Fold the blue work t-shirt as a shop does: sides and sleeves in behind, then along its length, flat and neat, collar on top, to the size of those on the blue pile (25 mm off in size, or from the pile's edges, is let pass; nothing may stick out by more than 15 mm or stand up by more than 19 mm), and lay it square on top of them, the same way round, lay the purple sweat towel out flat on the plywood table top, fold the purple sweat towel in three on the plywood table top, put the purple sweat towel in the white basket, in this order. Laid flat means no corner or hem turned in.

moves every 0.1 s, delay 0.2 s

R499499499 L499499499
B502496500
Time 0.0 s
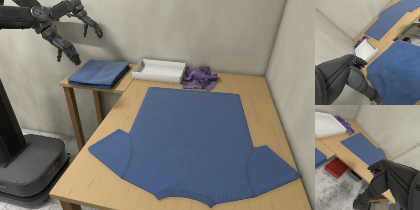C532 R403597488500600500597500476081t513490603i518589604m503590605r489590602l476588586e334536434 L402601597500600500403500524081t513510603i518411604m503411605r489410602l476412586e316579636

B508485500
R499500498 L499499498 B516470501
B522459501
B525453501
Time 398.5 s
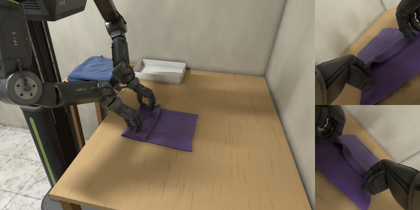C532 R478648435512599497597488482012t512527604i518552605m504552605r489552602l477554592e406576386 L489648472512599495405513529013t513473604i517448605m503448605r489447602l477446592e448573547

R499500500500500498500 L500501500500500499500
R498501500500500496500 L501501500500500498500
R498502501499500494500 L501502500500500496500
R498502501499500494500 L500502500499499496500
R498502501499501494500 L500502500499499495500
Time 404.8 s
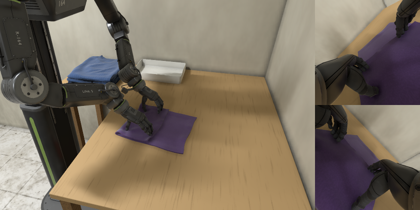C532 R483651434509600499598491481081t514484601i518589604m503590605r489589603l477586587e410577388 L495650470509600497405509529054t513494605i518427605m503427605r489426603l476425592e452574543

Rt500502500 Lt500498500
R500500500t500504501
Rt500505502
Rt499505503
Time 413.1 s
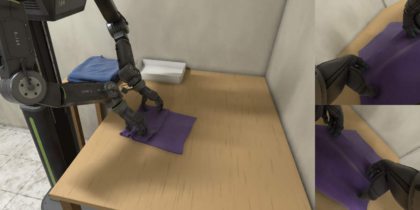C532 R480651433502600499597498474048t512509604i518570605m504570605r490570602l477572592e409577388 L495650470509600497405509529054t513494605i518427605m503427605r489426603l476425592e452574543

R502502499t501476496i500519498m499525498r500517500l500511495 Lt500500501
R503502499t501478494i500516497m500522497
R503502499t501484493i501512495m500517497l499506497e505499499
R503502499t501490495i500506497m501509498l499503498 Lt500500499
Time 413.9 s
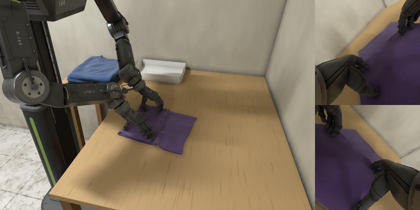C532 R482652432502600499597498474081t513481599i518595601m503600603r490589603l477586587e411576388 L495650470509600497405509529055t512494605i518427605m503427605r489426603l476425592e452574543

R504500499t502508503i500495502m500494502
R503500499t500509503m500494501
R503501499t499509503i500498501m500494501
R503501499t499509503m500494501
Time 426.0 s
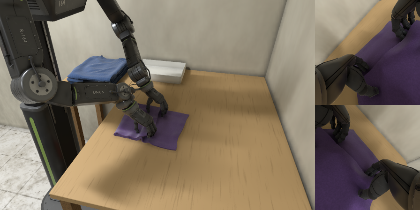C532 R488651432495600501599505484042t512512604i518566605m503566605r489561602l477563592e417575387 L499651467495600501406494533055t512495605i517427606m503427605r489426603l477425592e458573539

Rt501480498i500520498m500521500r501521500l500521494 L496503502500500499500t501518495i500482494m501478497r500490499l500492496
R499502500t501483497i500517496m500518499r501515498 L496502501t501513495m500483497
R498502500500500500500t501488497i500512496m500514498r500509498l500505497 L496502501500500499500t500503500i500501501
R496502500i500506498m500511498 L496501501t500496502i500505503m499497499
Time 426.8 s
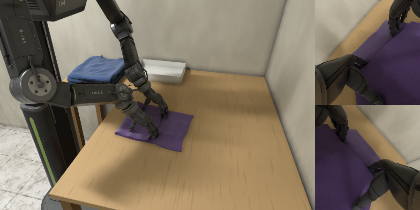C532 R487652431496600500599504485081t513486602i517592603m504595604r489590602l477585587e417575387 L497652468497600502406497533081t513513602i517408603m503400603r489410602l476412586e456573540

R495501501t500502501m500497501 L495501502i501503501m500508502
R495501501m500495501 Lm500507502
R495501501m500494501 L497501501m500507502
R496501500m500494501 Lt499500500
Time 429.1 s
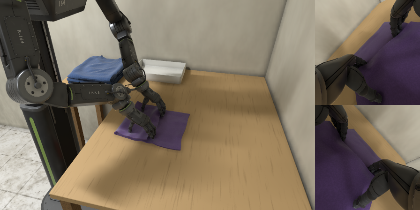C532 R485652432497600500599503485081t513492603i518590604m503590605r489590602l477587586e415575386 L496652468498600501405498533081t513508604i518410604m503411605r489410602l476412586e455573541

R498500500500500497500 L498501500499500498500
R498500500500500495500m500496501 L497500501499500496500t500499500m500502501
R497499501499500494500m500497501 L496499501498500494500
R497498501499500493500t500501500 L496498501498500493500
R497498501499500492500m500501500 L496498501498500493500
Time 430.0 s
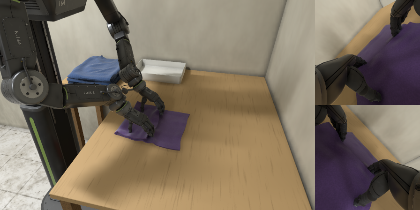C532 R485651432508600499599492485081t513494604i518590604m503587606r489590602l476587586e410576387 L495651469507600498406507533081t513506604i517411604m503412606r489410602l476412586e452574543

R496500501500500497500 L492500502499500497500
R496500501499500497500 L492500502499500497500
R495500501499500497500t501499499 L492500502499500497500
R495500501499500497500 L491500502499500497500
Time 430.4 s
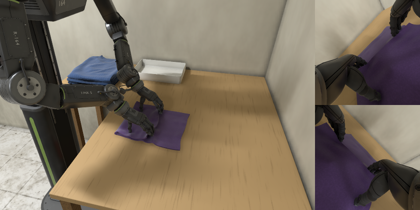C532 R484650432511599499598489484081t512495604i518590604m503589605r489590602l476587586e409576387 L493650469511599497406511532081t513505604i517411604m503411605r489410602l476412586e449575543

R495500501t502498499 L491500502
R495501501500500498500t502498500 L491501502t502502499
R495501501 L491501502
R495501501 L491501502
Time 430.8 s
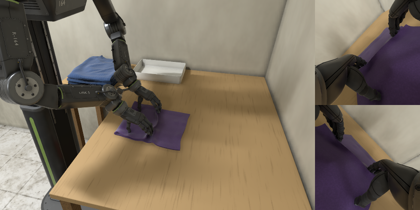C532 R483650432514599498598486485081t513495603i518590604m503589605r489590602l476587586e407576387 L491650470513599496406514532081t513504604i517411604m503411605r489410602l476412586e447575545

R495501501 L491501502
R495501501 L492501502
R496501501 L493501502e499499502
R496501501 L494501502e500499502
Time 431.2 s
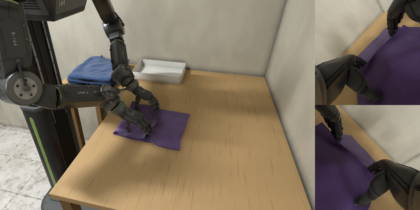C532 R482650433515599498598485485081t513496604i518590604m503589605r489590602l476587586e406577387 L488650470514599496406514532081t514504604i517411604m503411605r489410602l476412586e446575546

L495500501t500503500
R498500501500500501500 L497499501500500500500
R498498500500500502500 L498498500500500501500
R499495500500500502500 L499495500501500502500
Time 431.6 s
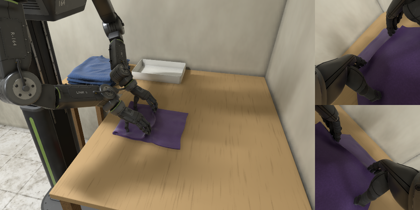C532 R481650433515599498598485485081t513496604i518590604m503589605r489590602l476587586e406577387 L487650471514599496406514532081t514504604i517411604m503411605r489410602l476412586e445575546

R500492500500500502500 L500492500501500503500
R500490500501500502500 L500490500t499501500
R500489500501500503500t499497500e505496493 L500490500501500503500t499503500
R500490500500500503500t499496500e506497493 L500491500t499504500
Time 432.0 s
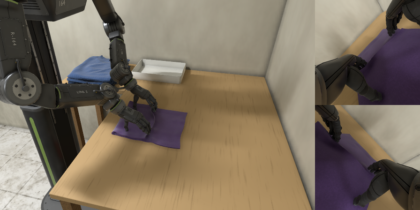C532 R481649433512599498598488485081t514494603i518590604m503589605r489590602l476587586e406576386 L486649471511599496406512532081t514506604i517411604m503411605r489410602l476412586e446575547

R500492500500500503500t498498501i500498501m500498500r500498500l500499500 L500492499501500503500t499501500i500502501m500502500r501502500l500501501
R500494500500500503500 L501493499501500503500
R501495500501500503500t499503501i500496501m500497500r500496500l500499501 L503494499501500503500t500497501i500504502m500504500r500504500l500503501
R502495500501500503500 L506495499501500503500t500494502i500506502m500501500r500504500l500503502
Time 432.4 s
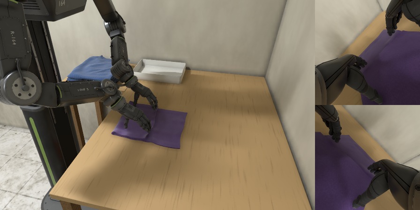C532 R481646433509600499598491484081t513490603i518589604m503589605r489590602l477586587e407575384 L486646471508600497406509532081t513510603i517411604m503411605r489411602l476412586e447574548

R503496500500500503500t500504501i500497501m500496500r500496500l499500500 L508496498t500499500i500503501m500501500r500502500l500499499
R504497500500500503500t500504501i500498501m500499500r500498500 L511497497501500503500t500499500m500501500r500502500l500501501
R505498500500500503500t500501500i500498500m500499500l500501500 L511498496t500494501i500503500m500504500r500504500l500503502
R505498500501500503500t500501500m500499500r500498500l500498501 L511498497501500503500t500497500i500501500l500500501
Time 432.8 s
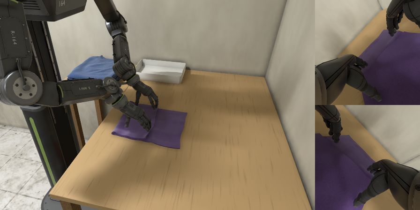C532 R482644433505600499599494484080t512494604i518585605m503586605r489586602l477585588e409575383 L488644470505600499405505532078t513505605i517416606m503413605r490415602l476415587e449573548

R504499500t500507501i500498500m500497500r500496500l500497502 L510499497501500503500t500496500i500503499m500505500r500504500l500502501
R503500499500500502500t500503500i500502499m500496500l500498501 L508499498i500502499m500504500l501503501
R502500499500500502500t500503499i500502498m500495500r500497500l500498501 L507500498501500502500t500497499i500503499m500505500r500503500l500504502
R502500500500500502500t500500499i500503498r500498500 L506500499t500498500i501500500m500501500
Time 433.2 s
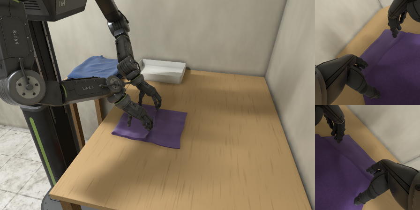C532 R483644433502600500599498484073t513497605i518580607m503584605r489583602l477582589e411575383 L492644469502600500405502532071t513502605i517418606m503417605r490419602l476417588e452573546

R502500500500500502500t500502499i500499498m500496500r500497500l500497501 L505500499500500502500t500492501i500504501m500503500r500504500l500502501
R502501500500500502500t500504501i500505499m500498500r500498500 L505501499t499498500i500504500m500503500
R502501499t500501500i500507498l500499500 L504501499500500502500t500494500m500502500r500504500l500503501
R502501499500500502500t500501500i500502499m500498500r500498500l500499501 L504501499501500501500t500503499i500499499m500501500r500502500l500501500
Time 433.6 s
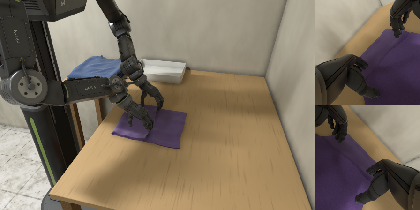C532 R484644432500600500599500484067t513500604i518579607m504579605r490579602l477580590e412575384 L494644469500600501405499532065t513498605i518421605m503421605r490422602l477421590e454573545

R502501500t500502499i500492499m500497500r500497500l500498501 L503501499501500501500t500498500i500503500m500505500r500503500l500503501
R501502500501500502500t500502500 L503501499501500501500t500496500i500504500m500502500
R501502500 L502501499t500499500i500502500m500501500
Rt500504501i500506500m500498500 L501501499500500501500t500498500i500502500m500501500
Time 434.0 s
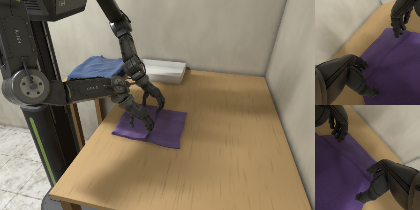C532 R485644432498600500599502484063t513503604i518580607m504576605r490577602l477578591e413574384 L496644468498600501405497532059t513496605i517424605m504424605r490426602l477424591e455573544

Rt499500500i500499500m500499500 L500500500500500501500t500501500m500502500
Rt500499500
hold
Rt500499500
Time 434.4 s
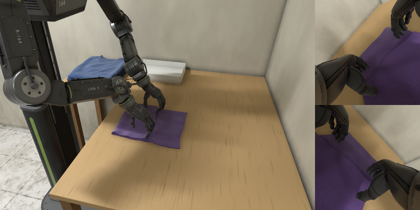C532 R486645432496600501599504484059t513506605i518579606m504574605r490575602l477577591e414574384 L496645468496600502405496532054t513493605i517428605m504427605r490427602l477426592e456573543

R500499500i500499500m500498500r500498500l500498501 L500500500
R506498498t500501500m500499500r500497500 L506499499
R514497495t500508500i500495500m500498500 L514498498500500499500e510497496
R521497492499501499500t500503500i500498500 L521497497499499498500e513496494
R524497491t500505500i500497500m500497500 L524497497e513496493
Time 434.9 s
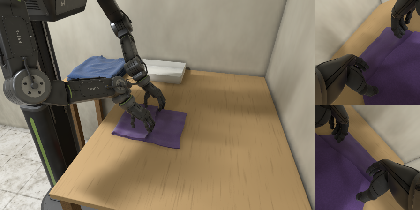C532 R486645432496600501599504484057t513504605i518574605m504573605r490574602l477575592e414574384 L497645468496600502405496532053t513494605i517428605m504428605r490427602l477426592e456573543

R524497492499501498500t500498500i500501500m500499500l500501499 L524497498
R523497492 L523498498499500498500
R521498492500500498500m500501500 L522498497
R521498492500501498500 L522498497499499498500
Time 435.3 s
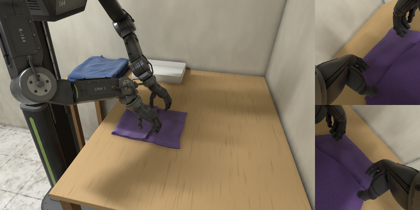C532 R494644429497600500599503484050t513509605i517571605m504571605r490573602l477575592e419574385 L505644467498600501405497531053t513494605i517428605m504428605r490427602l477426592e460571541

R521499492l499502499 L522499498499499498500
R522500492 L522499498
R523501492500501498500 L522501498
R523503491l500502499e518495506 L522503498500499499500
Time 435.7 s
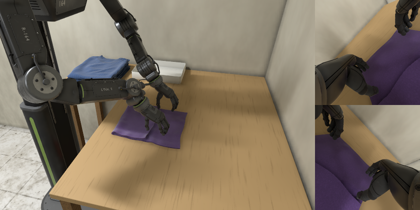C532 R501644426499600500599501483053t513507605i518572605m504572605r490573602l477573592e423573386 L512644466499600500405499531053t513494605i517428605m504428605r490427602l477426592e463571538

R523504491l499503499e518495507 L522505498500499498500
R521506492499501499500e518496508 L521506499
R517506494l499503499 L517506499
R512506495499501498500 L512506500500499499500
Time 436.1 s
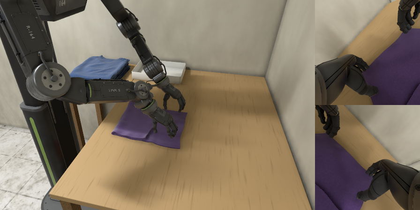C532 R509645423500600500598500482053t513507605i518572605m504572605r490573602l478572593e428572387 L520645465500600500405501530053t513494605i517428605m504428605r490427602l477426592e466570534

R507506497 L506506500
R503507499500500499500 L503506500
R500507500 L500506500
R499507500 L499507500
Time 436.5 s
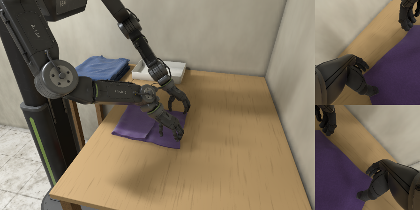C532 R514647421502600499598498481053t513507605i518572605m504572605r490573602l477572593e432571390 L525647465501600500404501529053t513494605i517428605m504428605r490427602l477426592e467570530

R499505500 L499505500
L499503500
hold
hold
